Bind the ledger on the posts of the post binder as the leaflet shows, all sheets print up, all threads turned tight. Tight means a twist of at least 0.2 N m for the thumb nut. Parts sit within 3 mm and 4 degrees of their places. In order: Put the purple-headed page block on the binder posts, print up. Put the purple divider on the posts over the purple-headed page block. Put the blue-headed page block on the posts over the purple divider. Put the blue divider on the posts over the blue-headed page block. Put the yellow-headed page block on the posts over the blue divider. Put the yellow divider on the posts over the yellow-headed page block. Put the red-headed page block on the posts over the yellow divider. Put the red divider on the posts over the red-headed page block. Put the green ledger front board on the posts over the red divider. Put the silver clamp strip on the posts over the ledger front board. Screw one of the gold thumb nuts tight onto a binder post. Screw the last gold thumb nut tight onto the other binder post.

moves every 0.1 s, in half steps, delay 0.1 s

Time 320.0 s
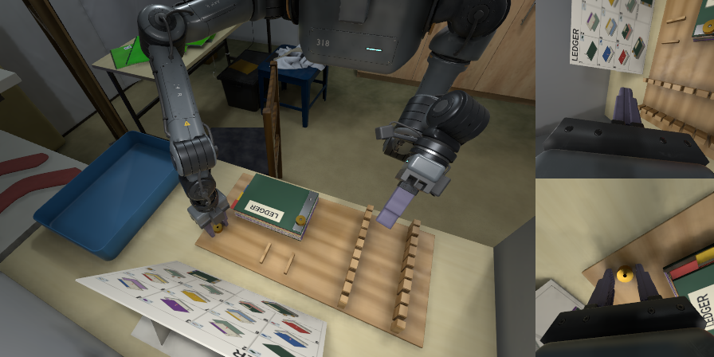C550 R451670349500600500571500570038e436558409 L545609314447565445529574561000e589641399

R500500500
R500500500500500500461
hold
hold
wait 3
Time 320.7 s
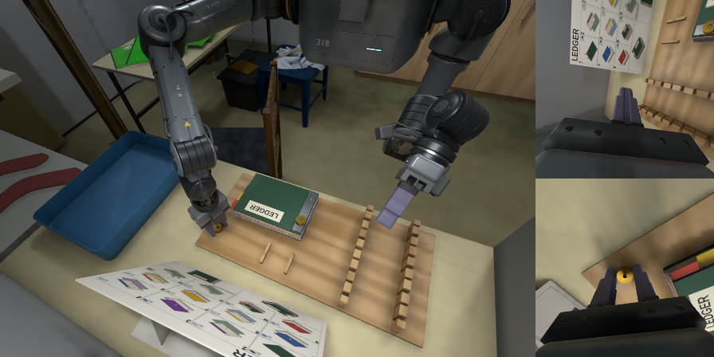C550 R451670349500600500571500570027e436558409 L545609314447565446529574561000e589641399

hold
hold
R503486500500494500500
R507468501500488500500
R512444501500480500500
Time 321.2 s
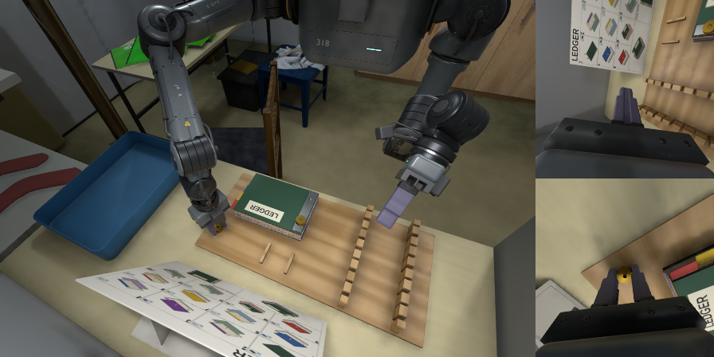C550 R451669349500600500570500571026e436558409 L545609314447565446529574561000e589641399

R521430506500474500500
R541436509500470500500
R561454513502468501500
R582474516503466500500e520470485
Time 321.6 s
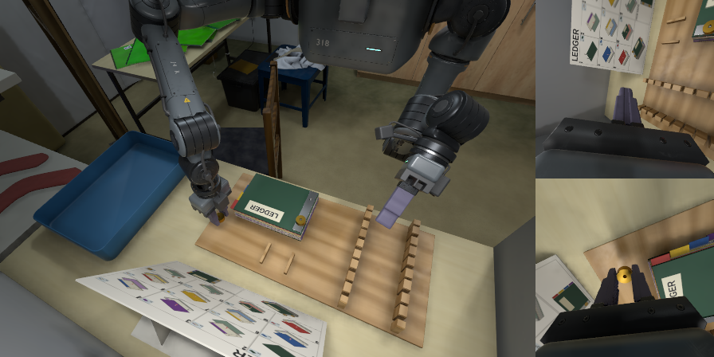C550 R456656350500600499556501583026e435549411 L545609314447565446528574561000e589641399

R594488520501466498500e523480480
R597494523500466500500e530484475
R599496522500466500500
R601494521500466500500
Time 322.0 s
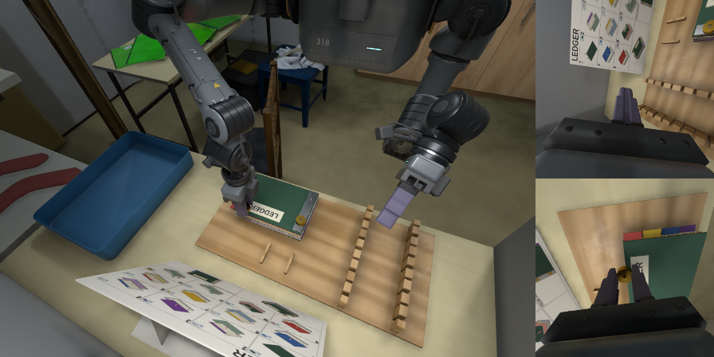C550 R476652355500600500532500595026e440544407 L545609314447565446528574561000e589640399

R599494522501466498500
R599494522501466498500
R599496522500466500500
R595496521500468500500e557492466
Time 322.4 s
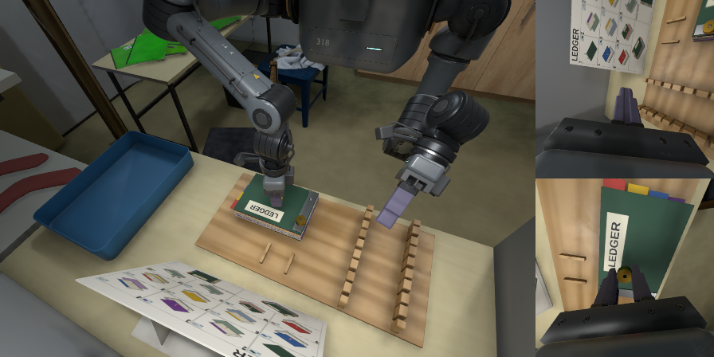C550 R498650360500600500506500600026e449543400 L545609314447565446529574561000e589640399

R586494520500470500500
R563496514500476500500
R541498509501478498500
R520498503501452498500
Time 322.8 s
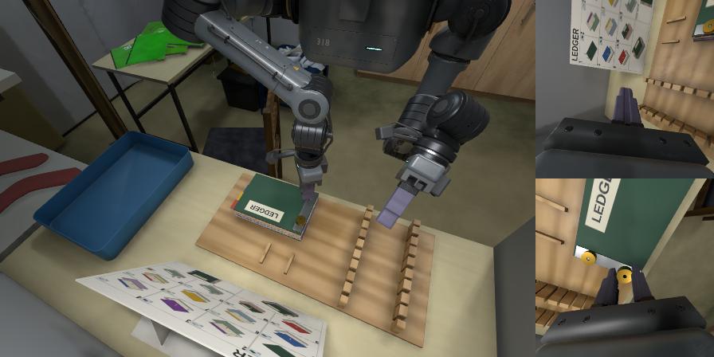C550 R517650364499600500484500599026e461541393 L545609314447565445529574561000e589640399

R504498501498418499500
R500500500498402499500e517470501
R500500500500400500500
R500500500500402500500
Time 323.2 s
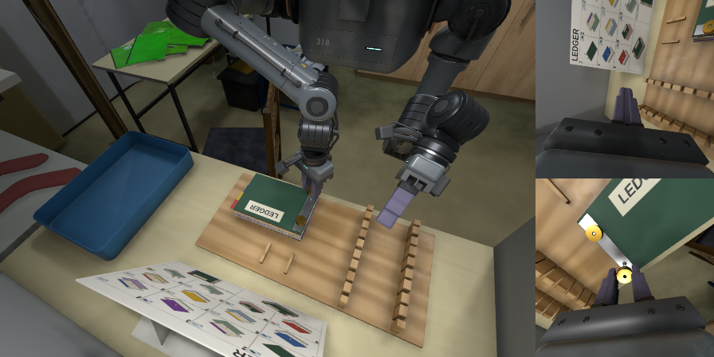C550 R519650365500600500435500576026e465537393 L545609314447565446529574561000e589640399

R500500500500402500500e522472502
R498498499500400500500
R500498500500400500500
R500500500500400500500e524472501
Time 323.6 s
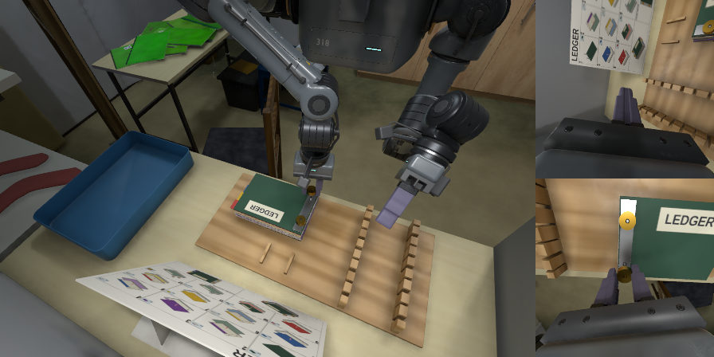C550 R519649364500600500400500510026e470531393 L545609314447565446529574561000e589641399

R500500500500400500500
R500500500500400500500e514484501
R500500500500400500500e506492502
R498498499498400499500e499500502
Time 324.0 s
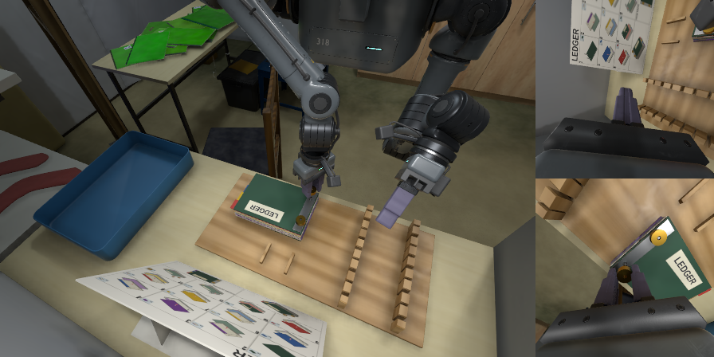C550 R519650364500600500422500438026e475526393 L545609314447565446529574561000e589640399

R498498499500400500500e499498502
R500500500500400500500e498504499
R500500500500400500500
R500500500500400500500e500500500
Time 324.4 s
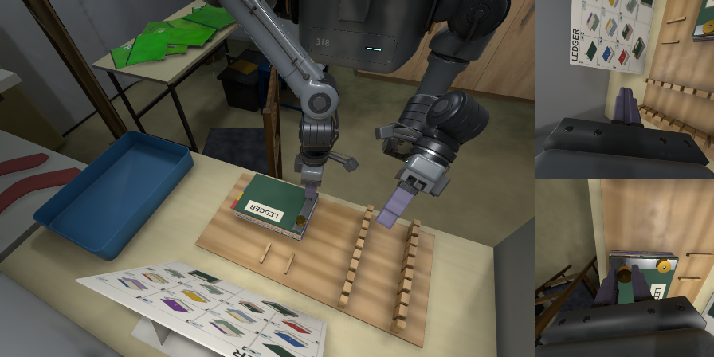C550 R519649364500600500487500401026e474526393 L545609314447565446529574561000e589641399

R500500500500400500500
R500500500500400500500e497502500
R500498500500408500500
R500500500500444500500
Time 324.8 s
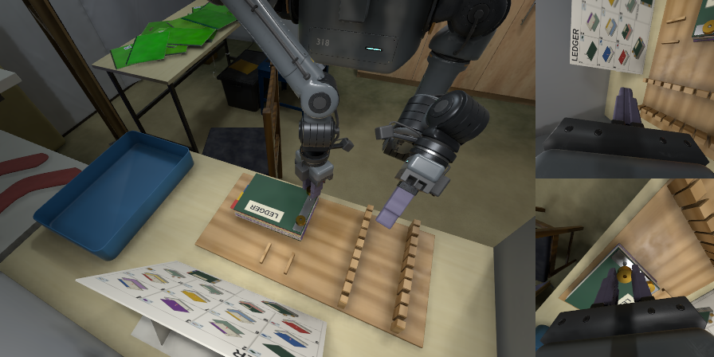C550 R519649364500600500560500420026e475526393 L545609314447565446529574561000e589641399

R500500500500480500500
hold
hold
R500514500
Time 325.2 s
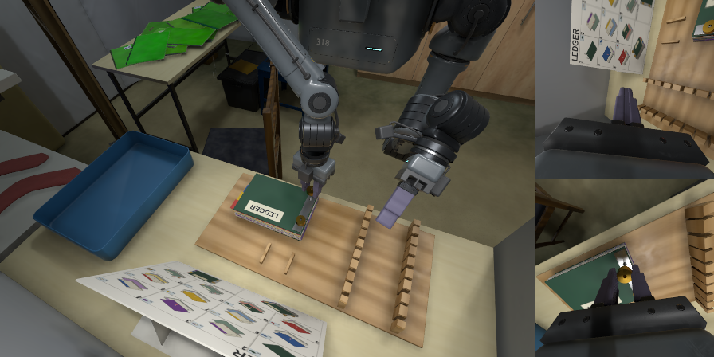C550 R519649365500600500578500438026e476525394 L545609314447565446529574561000e589641399

R502528501
R502530501
R502524501
R500518500
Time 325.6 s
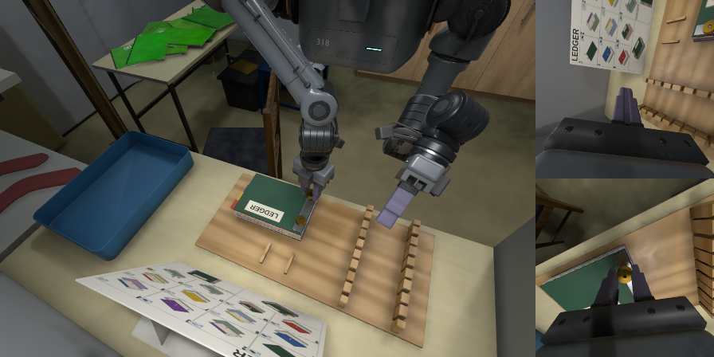C550 R519654365500600500578500438026e477528392 L545609314447565446529574561000e589641399

R498512499
hold
hold
hold
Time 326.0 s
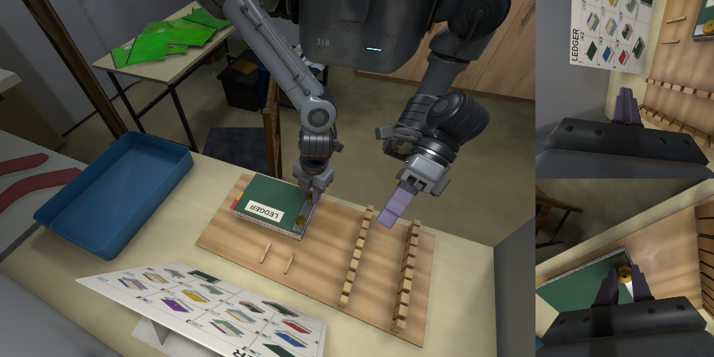C550 R519657365500600500578500438026e477530391 L545609314447565446529574561000e589641399

R500504500
R500508500500506500500
R500506500500544500500
R500502500500586500500
R500502500500604500500
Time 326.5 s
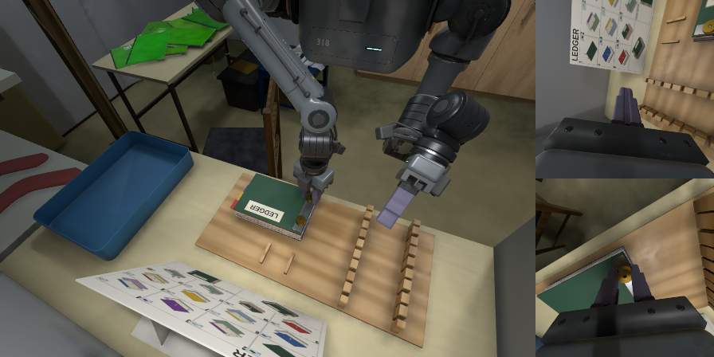C550 R519658365500600500569500427026e476532391 L545609314447565446529574561000e589641399

R499502502500608500500
R499502502500610500500
R499502502500610500500
R499502502500608500500
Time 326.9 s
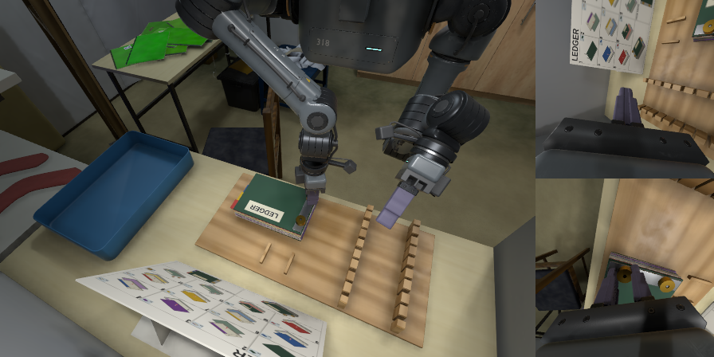C550 R519658364500600500494500400026e469539390 L545609314447565445529574561000e589641399

R499502502500606500500
R499502502500606500500e480530502
R499502502500608500500
R499502502500608500500
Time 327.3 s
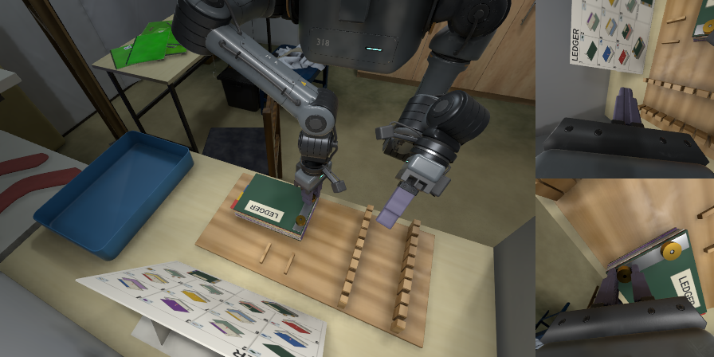C550 R519658364500600500423500436026e464547391 L545609314447565445529574561000e589641399

R500502503500608500500
R500502503500606500500e488526503
R500502503500606500500
R500502503500608500500
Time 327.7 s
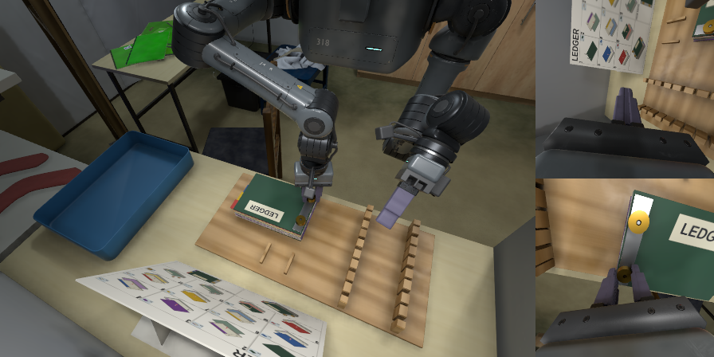C550 R519658364500600500401500513026e461553392 L545609314447565445529574561000e589640399

R500502503500608500500
R500502503500606500500e492526504
R500502503500606500500e497510500
R500502503500608500500e500500500
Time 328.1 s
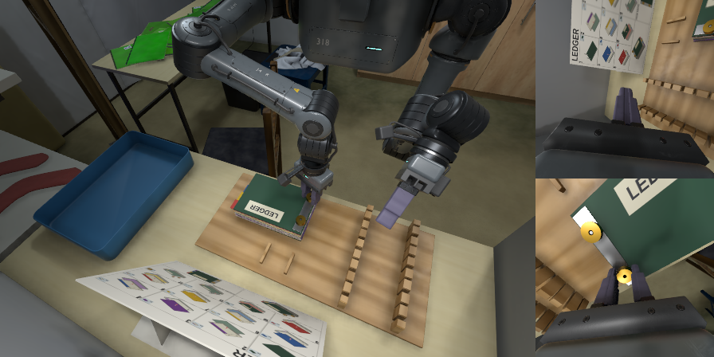C550 R519658364500600500442500582026e458560393 L545609314447565446529574561000e589640399

R502502501500608500500e499504502
R502502501500606500500e500498500 Le498498503
R502502501500608500500e499502502
R502502501500608500500e500496500 Le501500498
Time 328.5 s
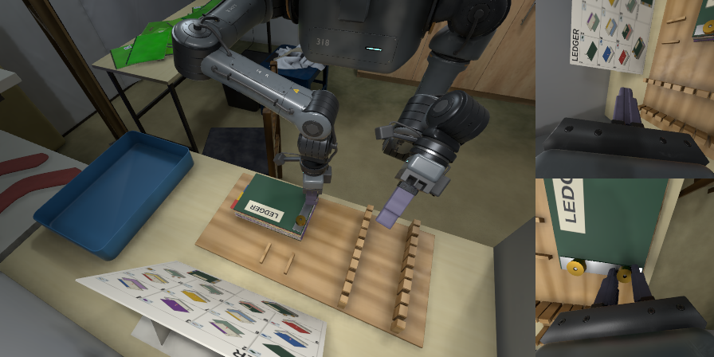C550 R519658364500600500520500598026e459560392 L545609314447565446529574561000e589640399

R502502501500606500500e500502500
R502502501500606500500e499500502
R500502500500608500500e500498500
R500502500500608500500
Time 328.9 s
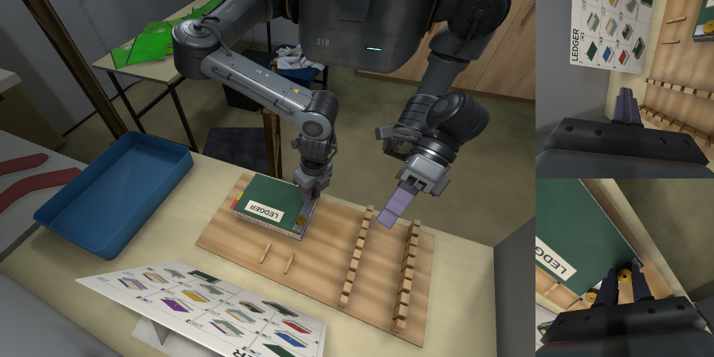C550 R519658365500600500586500552026e459560392 L545609314447565445528574561000e589640399

R500502500500600500500e496520502
R500502500500562500500
hold
hold
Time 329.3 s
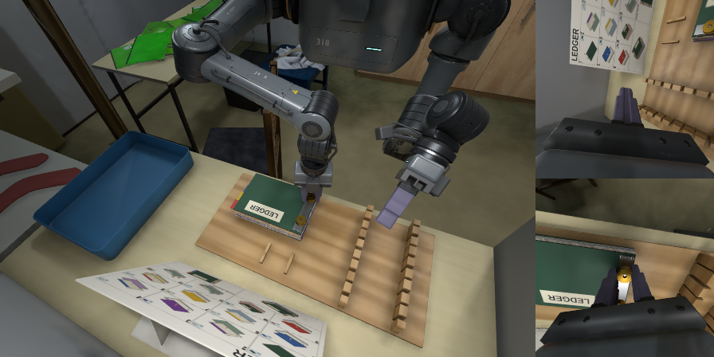C550 R519658365500600500599500487026e458562393 L545609314447565446529574561000e589641399

hold
R500502500500500500510
hold
hold
R500502500500498500509
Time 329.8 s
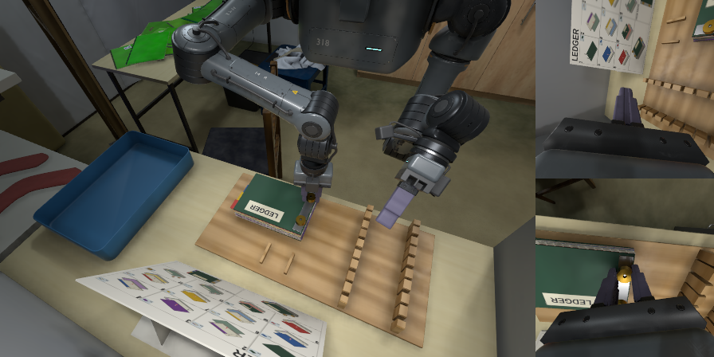C550 R519658365500600500599500485026e458563393 L545609314447565445529574561000e589641399

R500502500500484500500
R500500500500462500500
R501500498500432500500
R501500498500408500500e508476493
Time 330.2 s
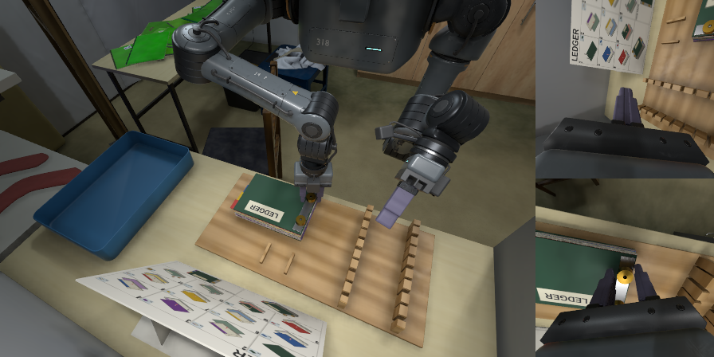C550 R519658365500600500600500499035e458562393 L545609314447565446529574561000e589641399

R500500500498396499500
R498500499498394499500e507470498
R499500502500394500500 Le498498503
R500498500500394500500
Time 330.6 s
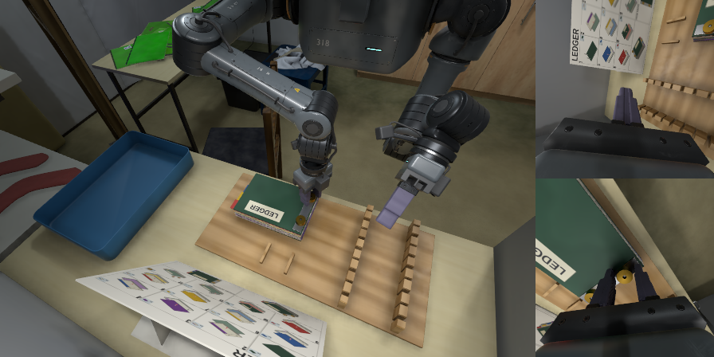C550 R519659365500600500574500568035e459556392 L545609314447565446529574561000e589641399

R500500500500394500500
R500502500500394500500
R500500500500392500500e518464496
R500500500500394500500
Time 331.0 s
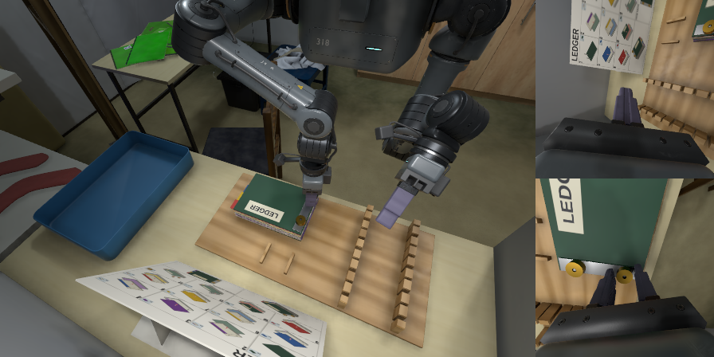C550 R519658365500600500501500600035e462550391 L545609314447565446529574561000e589640399

R500498500500394500500
R500500500500394500500
R500500500500394500500e525466497
R500500500500394500500
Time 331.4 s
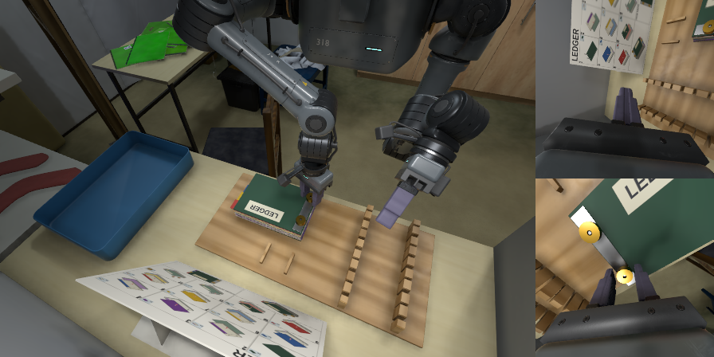C550 R519658365500600500428500569035e467544391 L545609314447565446529574561000e589641399

R500500500498394499500
R502500501498394499500e526470500
R500498500500394500500e520476500
R500500500500394500500e510490500
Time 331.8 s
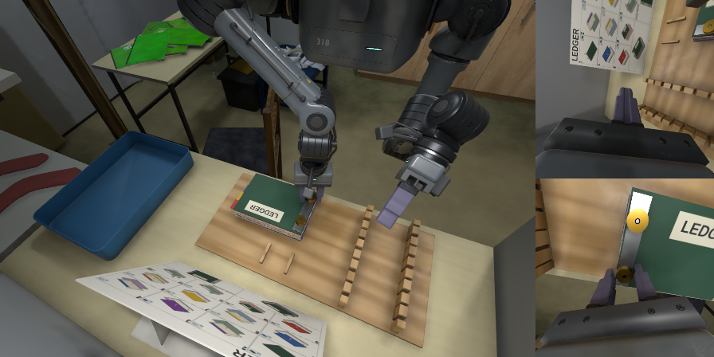C550 R519658365500600500400500495035e472536390 L545609314447565446529574561000e589640399

R500500500500394500500e497502500
R498500499500394500500
R500500500500394500500e503498500
R500500500500394500500e500500500
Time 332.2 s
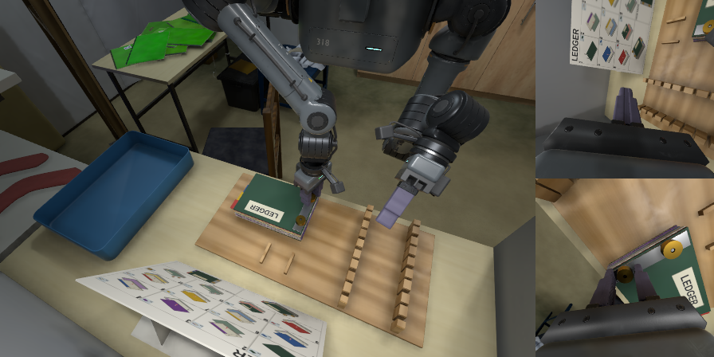C550 R519658365500600500435500424035e474535390 L545609314447565446529574561000e589641399

R500500500500394500500e500502500
R500500500500394500500e497502500
R500500500500394500500e500498500
R500500500500392500500e497500500
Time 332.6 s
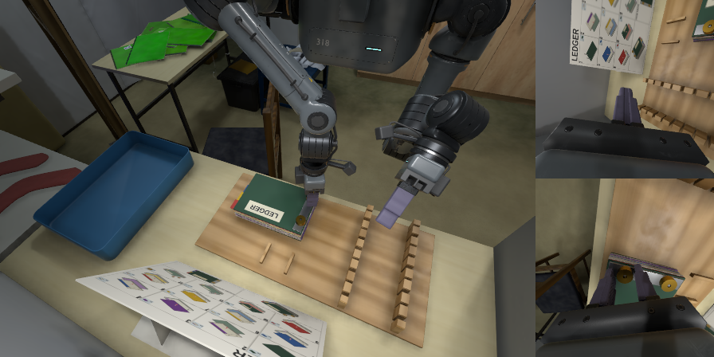C550 R519658365500600500511500401035e474535390 L545609314447565446529574561000e589641399

R500500500500392500500
R500500500500402500465
R500500500500438500500
R500500500
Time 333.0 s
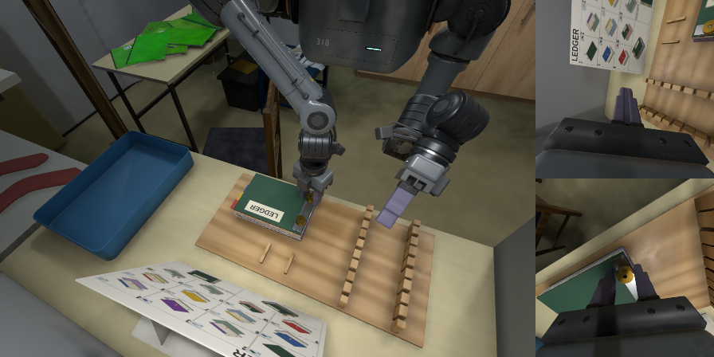C550 R519658365500600500579500438035e476532390 L545609314447565446529574561000e589641399

R500500500500496500500
R500500500500504500500
R500500500500542500500
R500500500500582500500
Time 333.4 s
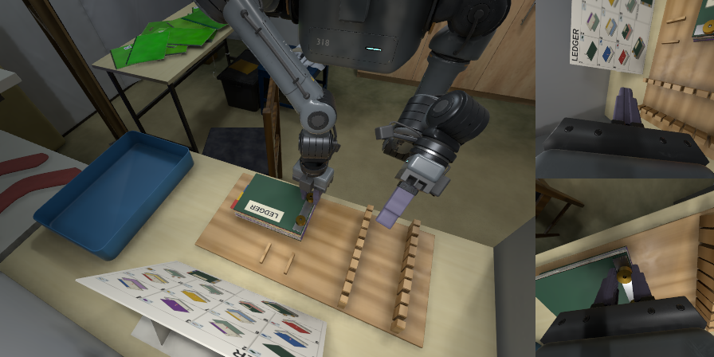C550 R519658365500600500584500446026e477532390 L545609314447565446529574561000e589641399

R500500500500598500500
R500500500500602500500
R500500500500602500500
R500500500500602500500
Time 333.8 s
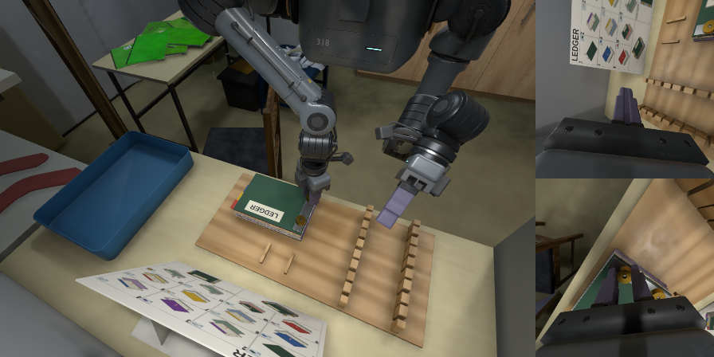C550 R519658364500600500530500405025e471538390 L545609314447565446529574561000e589641399

R500500500500602500500
R500500500500602500500
R500498500500602500500
R500498500500602500500e479526504
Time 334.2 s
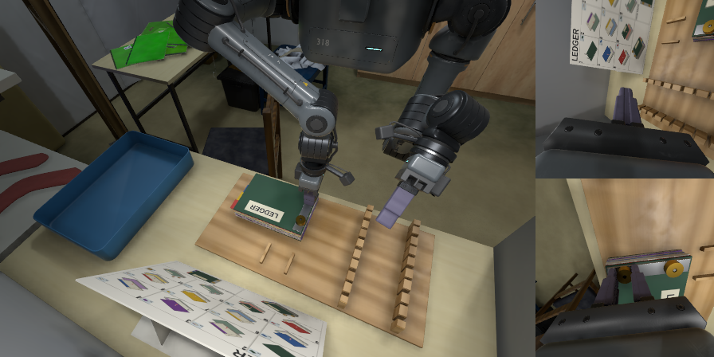C550 R519659364499600500454500411025e466545390 L545609314447565446529574561000e589641399

R500498500500602500500
R500498500500602500500
R500498500498602499500e486526504
R500498500498602499500
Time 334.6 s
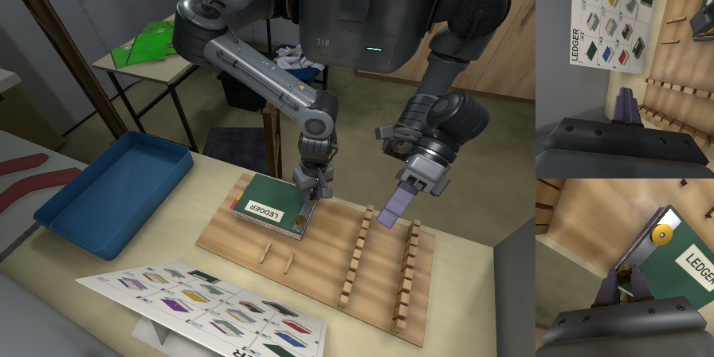C550 R519659364500600500405500470025e462552391 L545609314447565446529574561000e589641399

R500498500500602500500
R500498500500602500500
R500498500500602500500e491524505
R500498500500602500500
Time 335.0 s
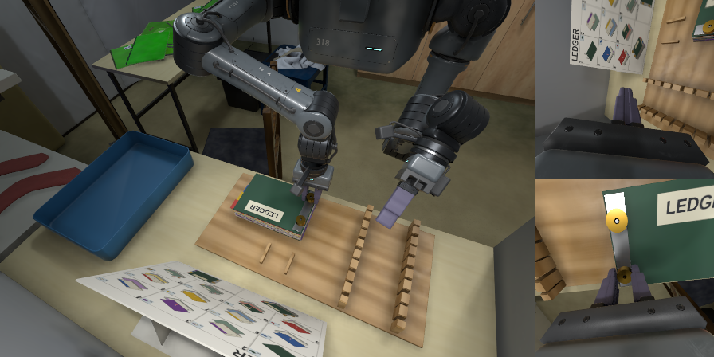C550 R519659364500600500411500545025e459558392 L545609314447565446529574561000e589641399

R500498500500602500500e497500500 Le502500501
R500498500500602500500e499496502
R500498500500602500500e500494500
R500498500500602500500e499496502
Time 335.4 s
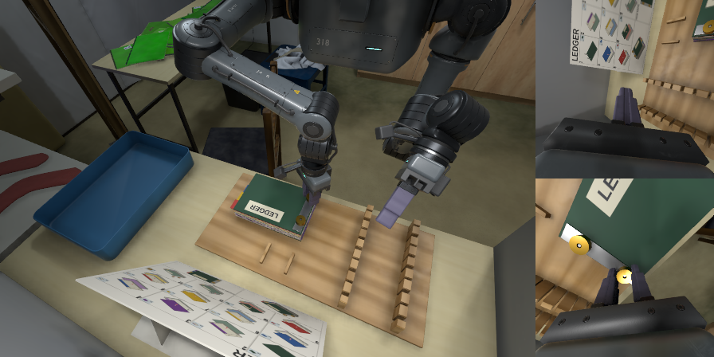C550 R519659364500600500469500595025e459560392 L545609314447565445529574561000e589640399

R500498500500602500500
R500498500500602500500e498498499
R500498500500602500500e500492500 Le498498503
R500498500500600500500e500492500
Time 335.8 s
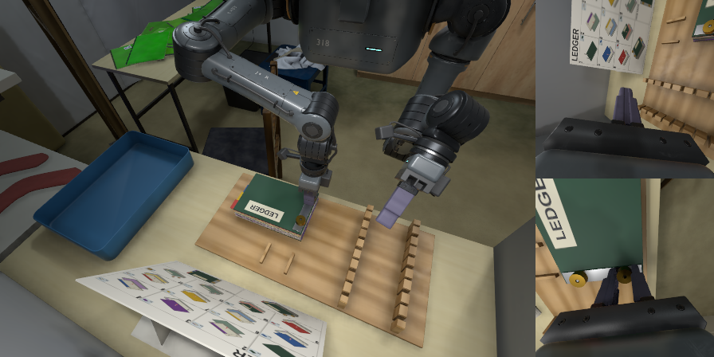C550 R519659365500600500545500589025e459561392 L545609314447565446529574561000e589641399

R500498500500602500500e500494500
R500498500500602500500
R500498500500602500500
R500498500500596500500e495522503
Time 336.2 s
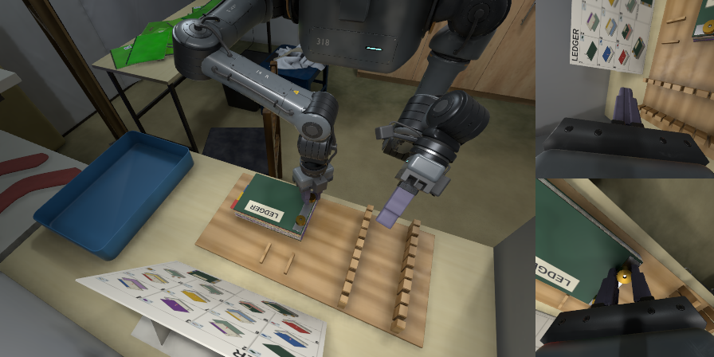C550 R519659365500600500595500532025e458561393 L545609314447565446529574561000e589640399

R500498500500558500500
R500498500500520500500
hold
hold
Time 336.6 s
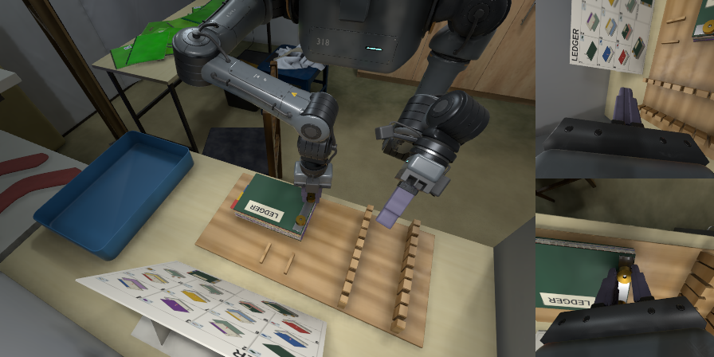C550 R519659365500600500599500486025e457564393 L545609314447565446529574561000e589640399

hold
hold
R500496500
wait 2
R500496500500500500510
R500496500500494500500
R500496500500458500500
R500496500500418500500
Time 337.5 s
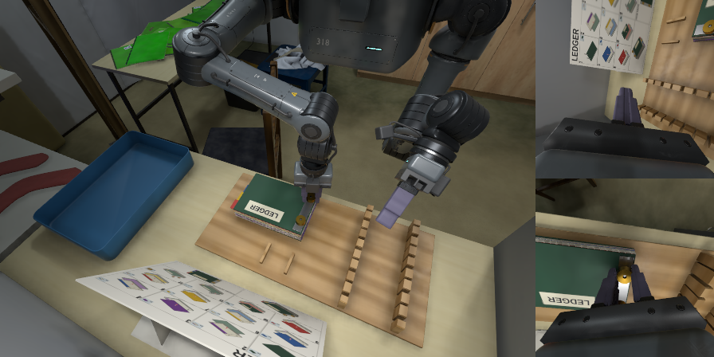C550 R519659365500600500600500492027e457564393 L545609314447565446529574561000e589640399

R500498500500400500500e508470496
R500500500500398500500
R499500502500400500500
R499500502500400500500e508470496
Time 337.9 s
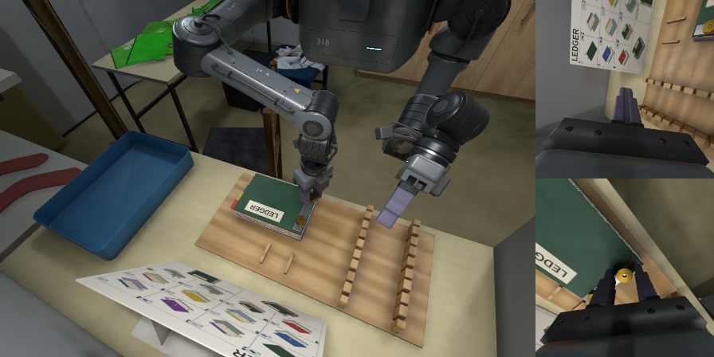C550 R519658364500600500578500562035e459559392 L545609314447565446529574561000e589640399

R500500500500398500500 Le501500498
R500500500500398500500
R500500500500398500500
R498500499500398500500e512468497
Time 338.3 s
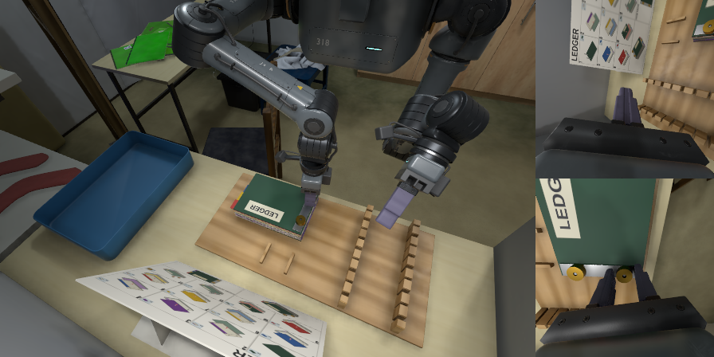C550 R519658365500600500512500599035e461553391 L545609314447565446529574561000e589640399

R500500500500398500500
R500498500500398500500
R500500500500398500500e517468498
R500500500500398500500
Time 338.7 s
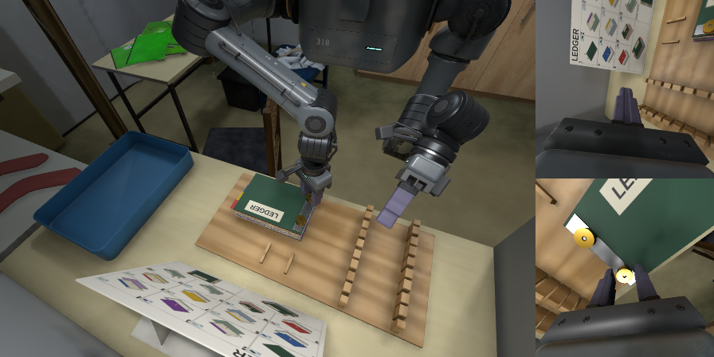C550 R519658365500600500438500579035e464547391 L545609314447565445529574561000e589640399

R500500500500398500500
R502500501500400500500e521470499
R500500500500398500500
R498498499500398500500
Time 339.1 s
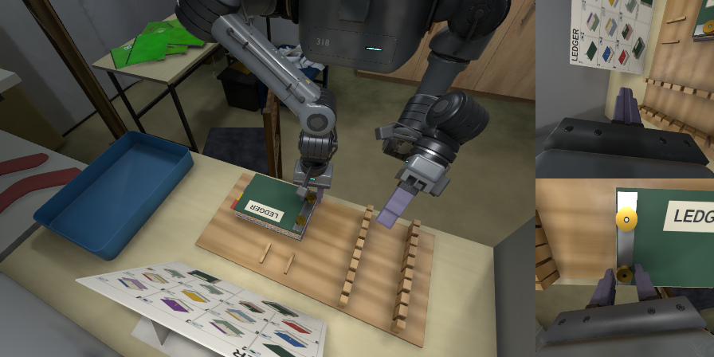C550 R519658365499600500401500512035e469540390 L545609314447565446529574561000e589640399

R500498500500400500500e526470500
R500500500500398500500e513484500
R500500500501398498500e502496501
R500500500501400498500e497504500
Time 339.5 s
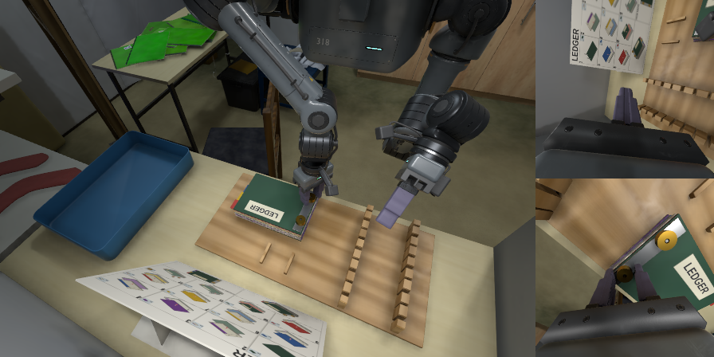C550 R519658365500600500421500439035e474535390 L545609314447565446529574561000e589640399

R500500500500398500500e497504500
R500500500500398500500e503498500
R500500500500398500500e503498500
R500500500500398500500e503496500
